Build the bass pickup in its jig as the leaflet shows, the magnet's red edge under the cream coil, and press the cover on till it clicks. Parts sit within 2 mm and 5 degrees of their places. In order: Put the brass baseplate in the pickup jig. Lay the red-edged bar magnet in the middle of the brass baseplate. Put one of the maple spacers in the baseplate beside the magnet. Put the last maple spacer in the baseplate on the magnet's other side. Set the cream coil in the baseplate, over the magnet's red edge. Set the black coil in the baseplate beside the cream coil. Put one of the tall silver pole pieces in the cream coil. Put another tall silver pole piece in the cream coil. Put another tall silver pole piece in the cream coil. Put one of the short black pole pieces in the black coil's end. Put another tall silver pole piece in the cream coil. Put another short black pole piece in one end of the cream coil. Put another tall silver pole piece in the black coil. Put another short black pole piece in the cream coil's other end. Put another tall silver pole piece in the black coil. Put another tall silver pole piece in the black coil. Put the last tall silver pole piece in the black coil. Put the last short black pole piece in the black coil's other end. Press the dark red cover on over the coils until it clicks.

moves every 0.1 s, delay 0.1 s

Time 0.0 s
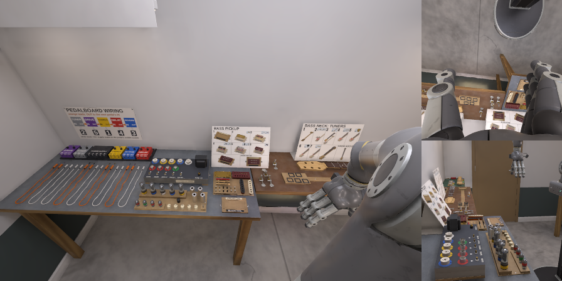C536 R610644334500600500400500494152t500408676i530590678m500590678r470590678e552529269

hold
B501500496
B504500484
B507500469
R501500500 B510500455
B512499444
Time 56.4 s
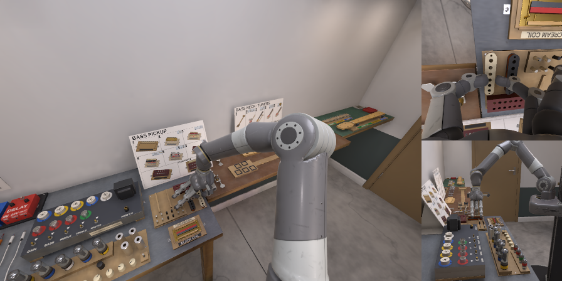C536 R487679378489599496408488462012t500481658i530624657m500517660r470624657e551553324

hold
Rt500493500m500507500
R500502500
R500504500
R500505500
R500506500
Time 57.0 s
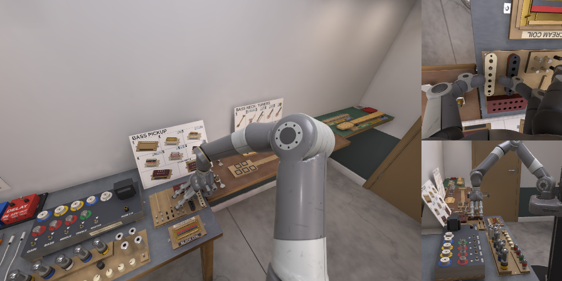C536 R487681378489599496408488463025t500475658i530624657m500523660r470624657e551553325

R501506500500501500500
R501505501
R500504501
hold
hold
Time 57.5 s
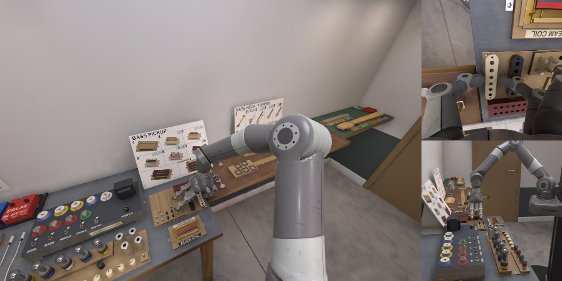C536 R487683378489599496408488463026t500475658i530624657m500524660r470624657e551555326

hold
Rt500505500m500496500
Rt500506500m500495500
Rm500495500
Rt500504500m500495500
Rt500499499m500498499
Rt500500499i500497503m500496498r500497503
Rt500501498i500493506m500495497r500494505
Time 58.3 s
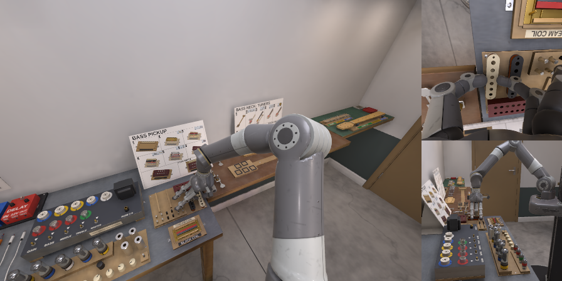C536 R487683378489599496408488463017t500479658i530624657m500519661r470624657e551554326

Rt500503499i500493506m500494498r500493506
Ri500493506m500494498r500492506
R500495499t500504498i500492506m500493497r500492506
R500488499500499501500t500505498i500492506m500492496r500492506
R499480498500493501500r500492505
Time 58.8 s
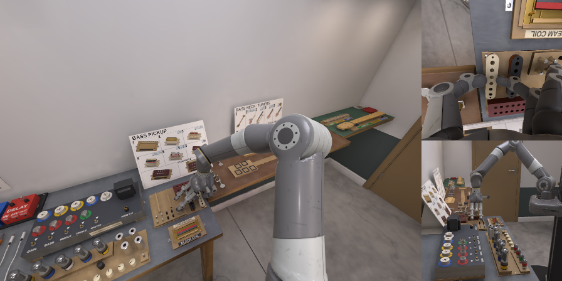C536 R487682378489599496408488463017t500479658i530614666m500518660r470613666e551553324

R498476494500485500500i500494504r500492505
R494480486500475500500r500492505
R492487477500467500500i500496502r500492505
R491494474500463499500i500497502r500493504
R491498474500461499500i500496502
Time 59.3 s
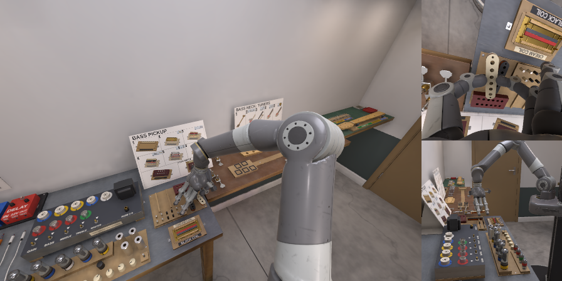C536 R485672370491599492433488427016t500479658i530606671m500518660r470601674e553550320

R490500475500461500500
R491500475500461500500e502504504
R491500474500461500500i500497502r500498501
R490500474500462500500
R490500474500465500500
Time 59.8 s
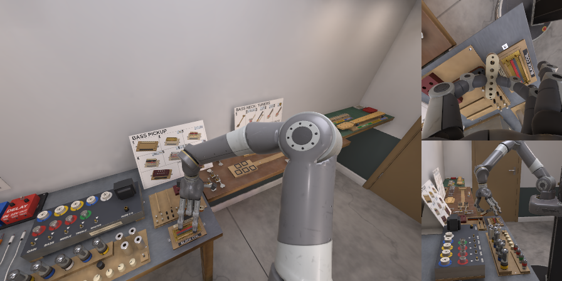C536 R480672356499599489502489401016t500479658i530602674m500518660r470598675e553551321

R491501473500470499500i500499500
R492503476500480499500i500501499
R492505480500489500500
R496507488i500498501
R499508495
